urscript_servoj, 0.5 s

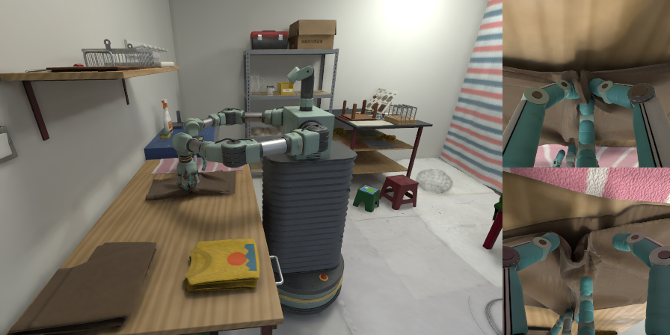R joints 89 24 -90 71 -111 98 40, 595 -108 830, -3 20 -98, -91 39 11, 68, tips 0 -43 147, 36 21 147, -36 21 147. L joints 88 20 -89 67 -118 100 49, 612 98 828, 1 -14 -99, 84 54 -7, 7, tips 0 12 144, 6 -8 143, -11 -5 143. Torso joints 252. Base. Camera 436 1184 1379, -10 -91 -39, -99 12 -1
servoj([1.5516, 0.4191, -1.5782, 1.2375, -1.9439, 1.7096, 0.6936]) # right
rq_move(133) # right
set_thumb([0.000, -0.043, 0.147]) # right
set_index([0.036, 0.021, 0.147]) # right
set_middle([-0.036, 0.021, 0.147]) # right
servoj([1.5420, 0.3523, -1.5539, 1.1755, -2.0514, 1.7494, 0.8489]) # left
rq_move(242) # left
set_thumb([0.000, 0.012, 0.144]) # left
set_index([0.006, -0.008, 0.143]) # left
set_middle([-0.011, -0.005, 0.143]) # left
set_torso([0.252])
set_base([0.000, 0.000, 0.0000])

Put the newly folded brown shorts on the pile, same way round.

servoj([1.5427, 0.4472, -1.5563, 1.2434, -1.9224, 1.6964, 0.6737]) # right
rq_move(113) # right
set_thumb([0.000, -0.048, 0.147]) # right
set_index([0.041, 0.024, 0.147]) # right
set_middle([-0.041, 0.024, 0.147]) # right
servoj([1.5424, 0.3525, -1.5540, 1.1756, -2.0513, 1.7500, 0.8480]) # left
rq_move(236) # left
set_thumb([0.000, -0.008, 0.132]) # left
set_index([-0.015, 0.009, 0.125]) # left
set_middle([0.013, 0.007, 0.125]) # left
set_base([0.000, 0.000, -0.0001])
